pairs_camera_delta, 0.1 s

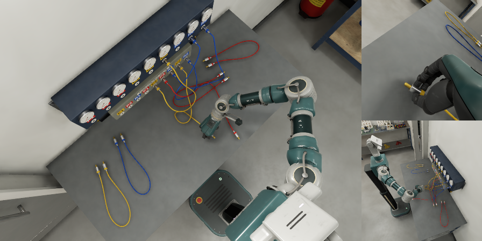R 152 71 1298, 6 32 94, -66 72 -21, 10, tips 16 30 124, 22 55 126, 5 54 124, -10 40 60, -21 40 54. Base. Camera 1322, 0 -22 -97

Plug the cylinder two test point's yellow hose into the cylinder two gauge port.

position x=-15 y=-18 z=-40 rotation rx=+2.0 ry=-0.9 rz=-9.2 grip=-10 thumb thumb_x=+2 thumb_y=+27 thumb_z=-10 index index_x=-2 index_y=-15 index_z=-7 middle middle_x=+0 middle_y=-10 middle_z=-5 ring ring_x=+0 ring_y=+1 ring_z=-2 little little_x=+0 little_y=+0 little_z=-1 | base forward=+0 left=+0 turn_left=+0.0
